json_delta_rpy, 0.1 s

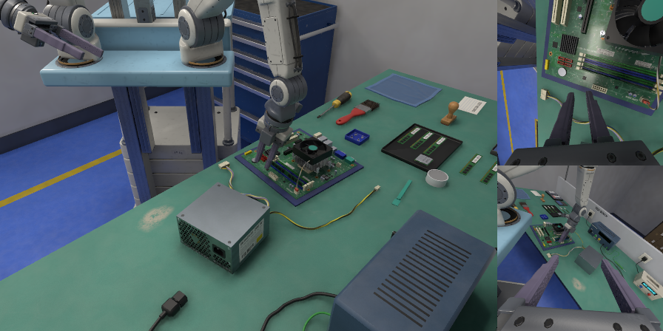R 548 -28 1214, 18 88 -44, 95 -4 30, 80. L 525 359 909, -20 -21 -96, 51 82 -28, 21. Camera 1315 335 1491, -80 -2 -60, -2 100 -1

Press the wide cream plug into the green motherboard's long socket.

{"left": {"position": {"x": -1.5, "y": -5.0, "z": 0.8}, "rotation": {"roll": 0.6, "pitch": 3.1, "yaw": 2.4}, "grip": 0.29}}
